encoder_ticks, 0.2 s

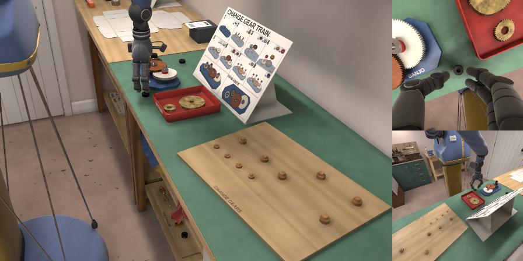R joints 103 6 -127 124 -52 -7 -49, 497 55 911, -1 1 -100, -35 -94 -1, 35, tips 0 -29 177, 15 28 178, -15 28 178. Torso joints 818. Base. Camera 317 -1288 1571, 23 81 -54, 96 -27 1
3222,2116,602,3456,1455,1966,1491,35,0,-29,177,15,28,178,-15,28,178,818,0,0,2048

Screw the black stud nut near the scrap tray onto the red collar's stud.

3219,2116,601,3454,1455,1963,1491,34,0,-30,177,15,28,178,-15,29,178,818,0,0,2048
